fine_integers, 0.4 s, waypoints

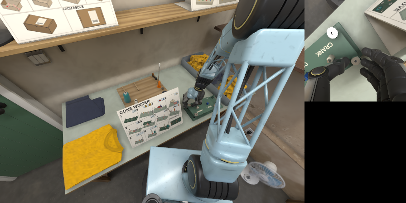R 549 -42 866, -1 5 -100, 17 98 4, 28, tips 0 -27 176, 30 24 178, 0 24 178, -30 25 178. Base. Camera 13 209 1596, 59 5 -81, 9 -100 0
54946,-4188,86573,-2697,-31104,-689,2791,0,-2694,17626,3034,2413,17813,0,2427,17789,-3034,2469,17821,0,0,0

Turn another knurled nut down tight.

55036,-4105,86280,10513,-29514,-839,2818,0,-2707,17622,3034,2384,17755,0,2477,17721,-3034,2433,17757,2,-3,-2
